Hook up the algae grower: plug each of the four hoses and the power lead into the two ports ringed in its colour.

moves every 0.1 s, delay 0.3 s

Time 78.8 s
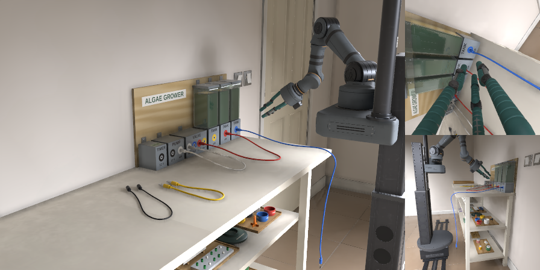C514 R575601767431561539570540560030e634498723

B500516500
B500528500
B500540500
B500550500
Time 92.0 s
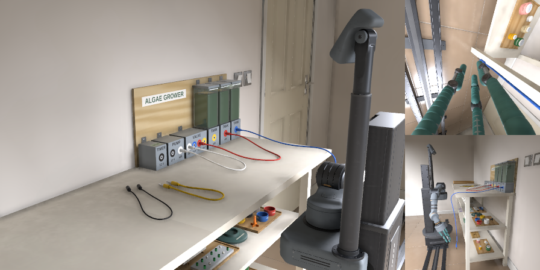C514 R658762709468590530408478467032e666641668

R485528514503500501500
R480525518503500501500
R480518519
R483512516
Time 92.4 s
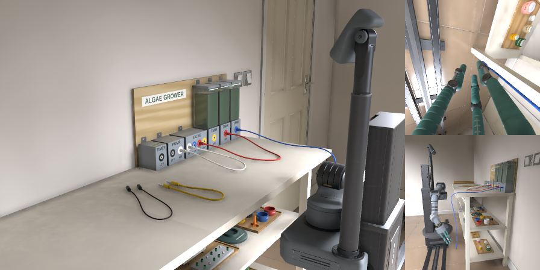C514 R655769711467589531409478466033e663652668

R487507512501500500500
R492503509
R495501506
R497501502
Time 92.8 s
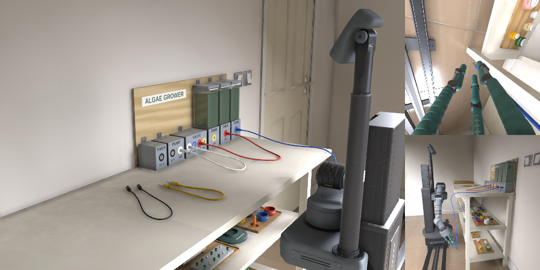C514 R647777718466588533409478466033e656660670

hold
hold
hold
R501500501500500500491
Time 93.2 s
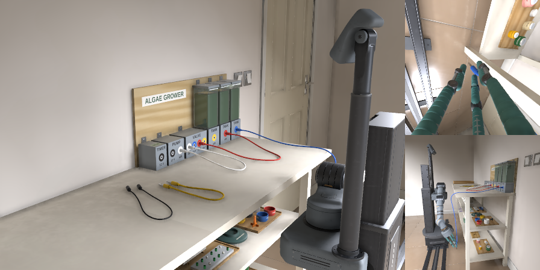C514 R645777720466588533409478465033e654661670

R501500502
R501499502
hold
hold
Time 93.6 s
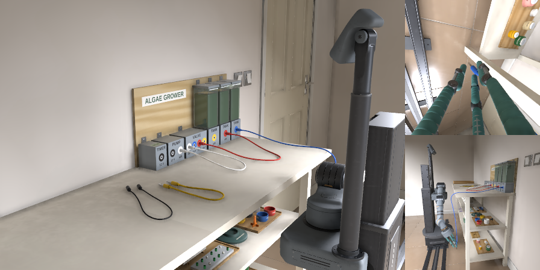C514 R646777720466588533409478466026e654661670

R500501500500500500477
hold
hold
hold
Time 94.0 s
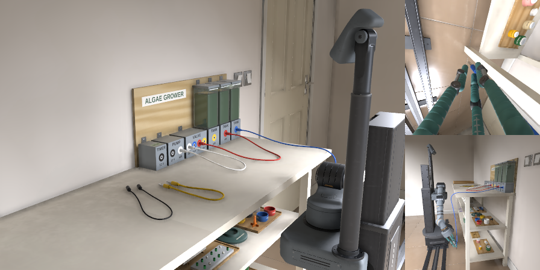C514 R646777720466588533409478466020e654661670

hold
hold
hold
hold
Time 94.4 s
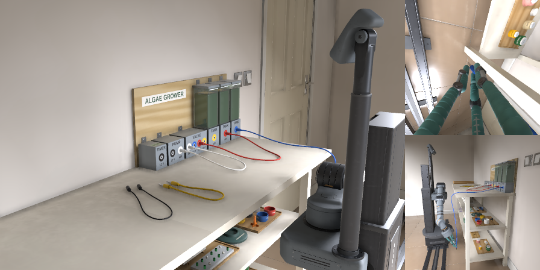C514 R646777720466588533409478466017e654661670

hold
hold
R504496496
R509491491
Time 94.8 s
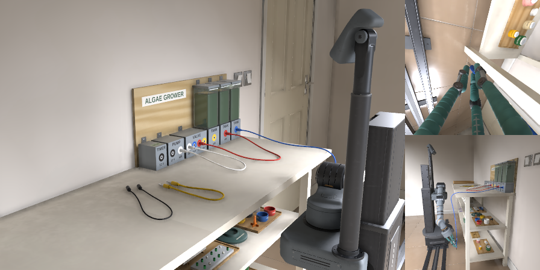C514 R646777720466588533409478466016e654661670

R516484485
R521479480
R526473475
R528471472
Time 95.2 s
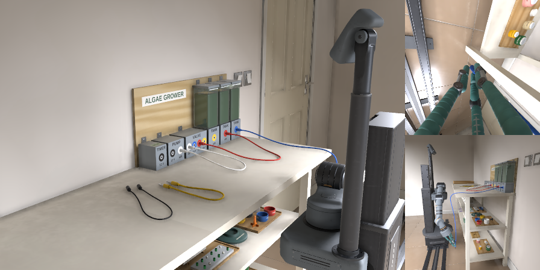C514 R649773717467588534409479466016e658656670

R527473474
R522478478
R515485485
R509491490
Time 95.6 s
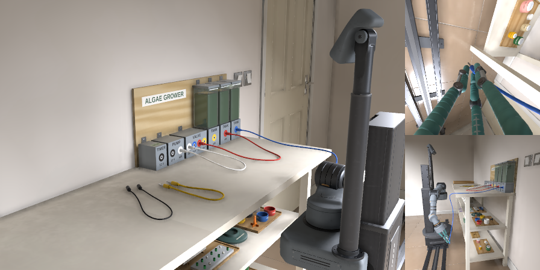C514 R661762706467588534409479466016e669642665

R505496496
hold
R500500500
hold
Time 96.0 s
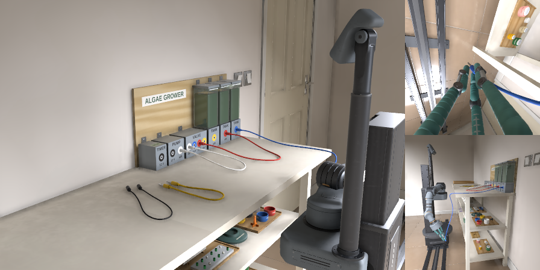C514 R666757702466588533409478465016e674637661

hold
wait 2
R500498500
R500495500e502492500
R500491500
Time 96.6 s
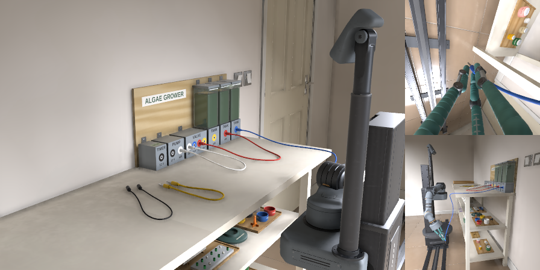C514 R666757702466588533409478465016e674637661

R501488500e501487500
R500484500e500484500
R499487500e499486500
R499488500e500488500
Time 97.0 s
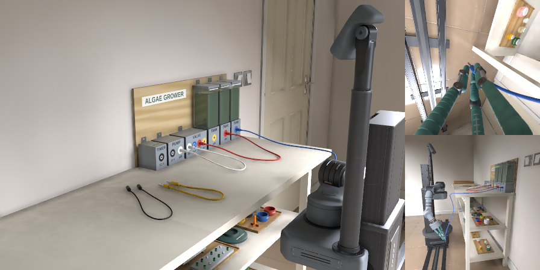C514 R666753702466588533409478466016e674633662

R500483500e501483500
R501486500
hold
hold
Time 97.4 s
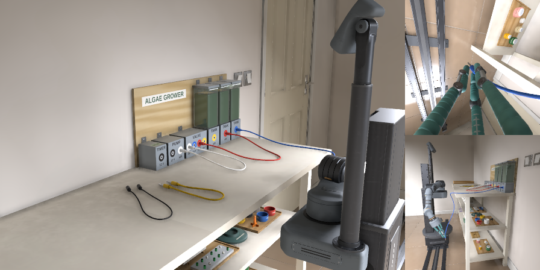C514 R666747702466588533409478466016e674626662

hold
hold
hold
hold
hold
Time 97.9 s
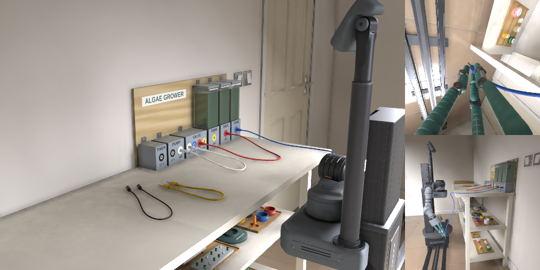C514 R666745702466588533409478465016e674625662

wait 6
R500499500
R500497500
R500493500e500494500
R500489500e501489500
R500486500e500486500
R500483500e500483500
R500479500e500479500
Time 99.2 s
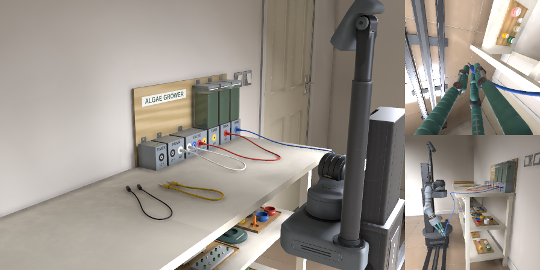C514 R666742702466588533409478465016e674622662

R500476500e500476500
R500476500e500476500
R499479500e500479500
R499480499e500480500
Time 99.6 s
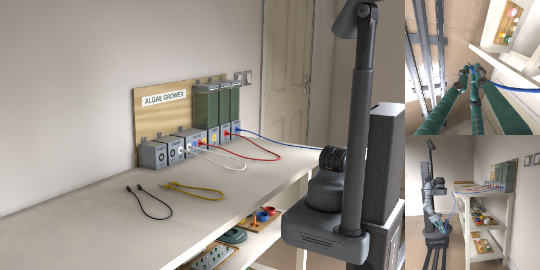C514 R666733702466588533409478466016e674613662

R500479500e500480500
R500481500e500481500
R500483500e500483500
R500484500e500484500
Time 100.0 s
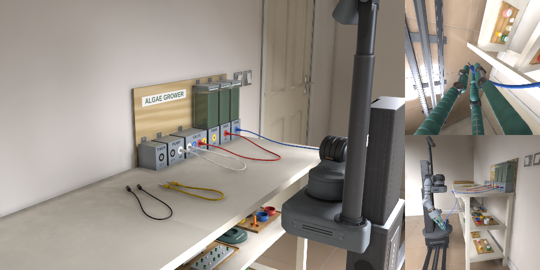C514 R666724702466588533409478465016e674604662

R500484500e500485500
R500485500e500485500
R500485500e500485500
R500485500e500485500
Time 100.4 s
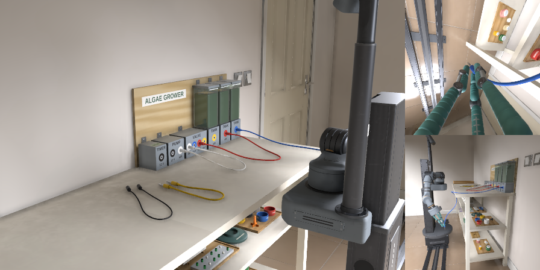C514 R666717702466588533409478465016e674597662

R500485500e500485500
R500484500e501485500
R500485500e501485500
R500486500e500486500
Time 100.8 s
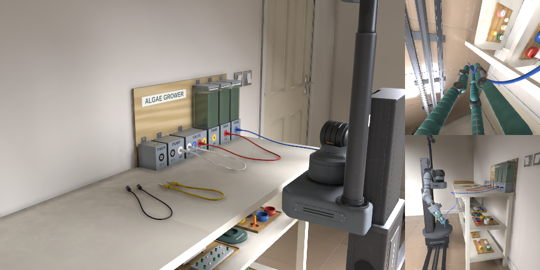C514 R666710702466588533409478465016e674590662

R500488500e499487500
R500486500e500487500
R500485500e500485500
R500485500e500485500
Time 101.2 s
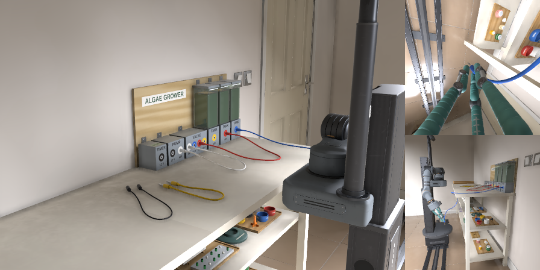C514 R666704702466588533409478465016e674584662

R500485500e500485500
R500485500e500485500
R500485500e500485500
R500485500e500485500
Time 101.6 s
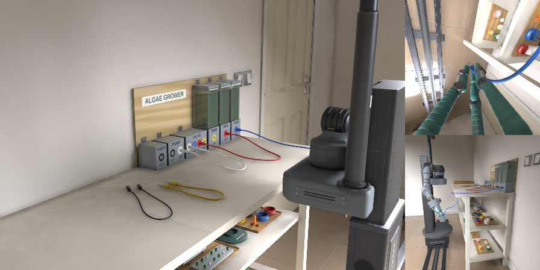C514 R666698702466588533409478465016e674578662

R500485500e501485500
R500484500e501484500
R500484500e500484500
R500485500e500485500
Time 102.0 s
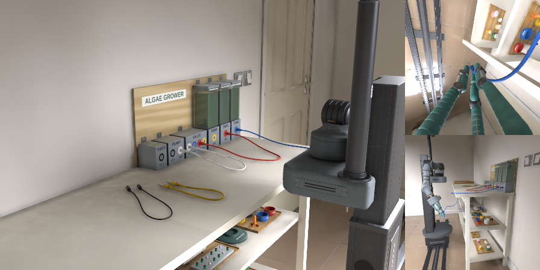C514 R666691702466588533409478465016e674571662

R500485500e500485500
R500484500e500484500
R500484500e500484500
R500485500e500485500
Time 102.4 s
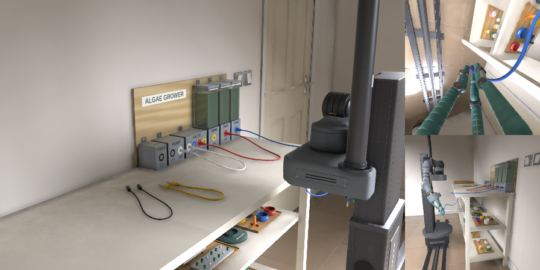C514 R666685702466588533409478465016e674564662

R500486500e500486500
R500486500e500486500
R499485500e500485500
R500484500e500484500
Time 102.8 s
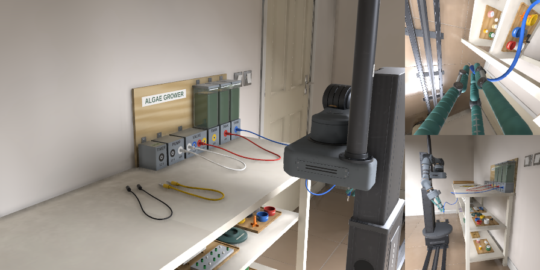C514 R666678702466588533409478465016e674558662

R500485499e500485500
R500486500e501485500
R500485500e500485500
R500487500e500486500
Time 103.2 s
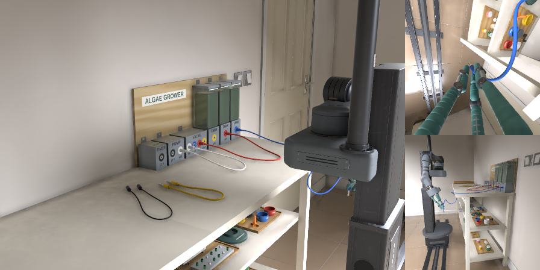C514 R666671702466588533409478465016e674551662

R500490500e500490500
R500495500e500494500
Re501497499
R500499500e500499499
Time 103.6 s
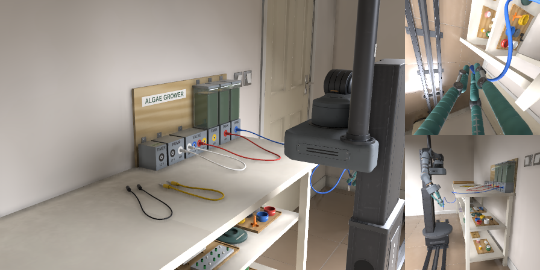C514 R666666702466588533409478465016e674546662

hold
hold
hold
hold
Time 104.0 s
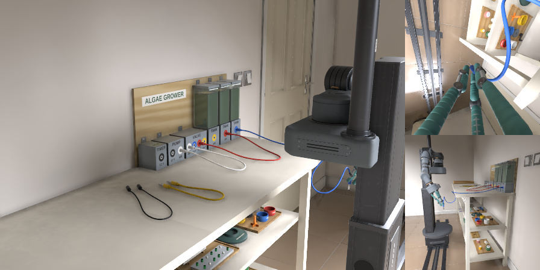C514 R666665702466588533409478465016e674545662

R499490499499501500500
R498478498499503501500
R496463497498505502500
R493450496497507504500
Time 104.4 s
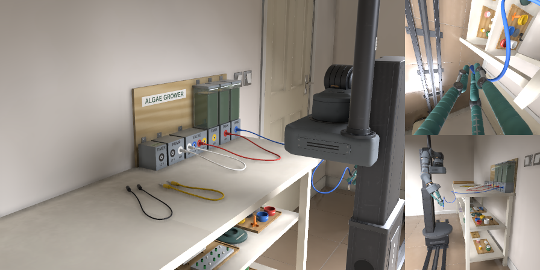C514 R666664702466588533409478466016e674544662

R490440496495511506500
R488436496494514507500
R484438498492517509500
R479441501490520511500
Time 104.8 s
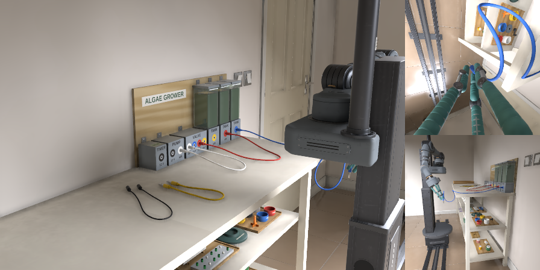C514 R664644700467588534406473479016e671524660

R475448504488520512500
R473453507487521512500
R472459509487520512500
R471463511487520512500
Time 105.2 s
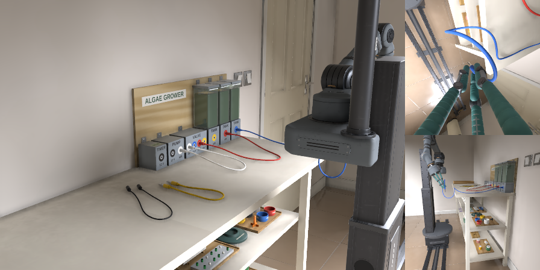C514 R656618701465588531409461510016e661501656

R470468512486520512500
R468471512486520511500
R468476513487520510500
R466482513487521510500
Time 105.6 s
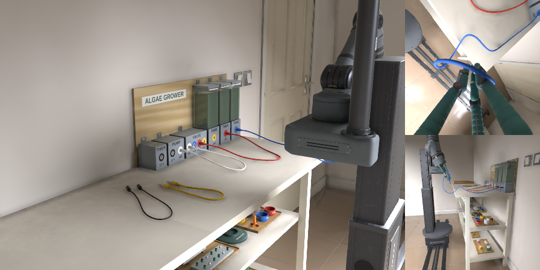C514 R644602705460588526425452545016e649492656

R466489513487521510500
R464494513488522510500
R461497514489522510500
R459498514489521511500
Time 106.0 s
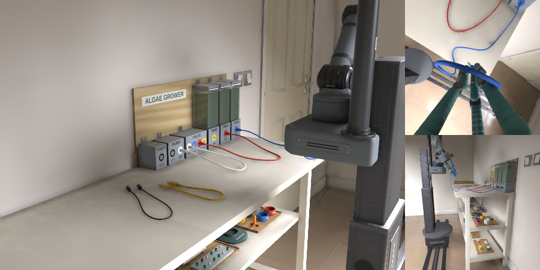C514 R629594710455587521450456574016e640489658

R457499514489521512500
R456499515490521513500
R455499514490520514500
R454499513490520514500
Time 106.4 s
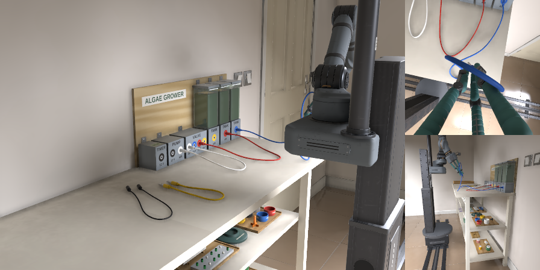C514 R612593716448583522483465592016e631490662

R453499513490519515500
R452499511490518515500
R450499508490518516500
R448499504489518516500
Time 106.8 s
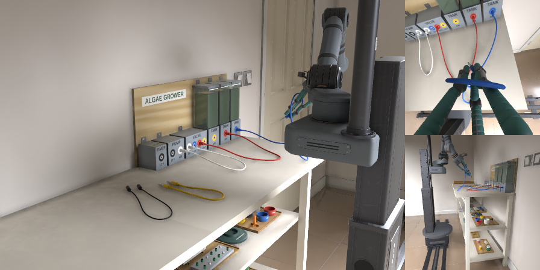C514 R591593722439575527518480596016e623492667

R445503495489517515500
R443508486489516514500
R444513477491515513500
R445518471492514511500
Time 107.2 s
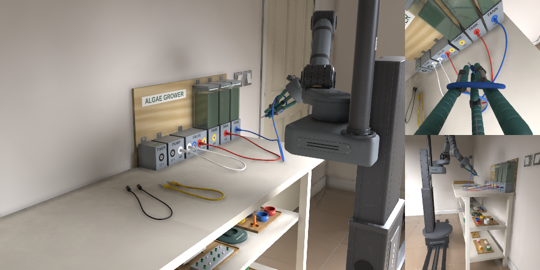C514 R568594723431565532545504589016e612494670

R448522468493512510500
R449525468494510509500
R449527472495510509500e457536519
R448529475495510509500e450544517
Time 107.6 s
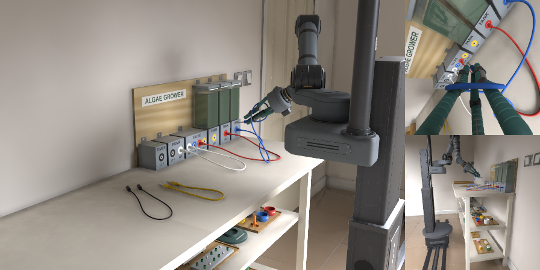C514 R544601711428557539560524576016e597500673

R450530485496509510500
R449530493498507510500
R456527501499506508500
R466521506500504507500
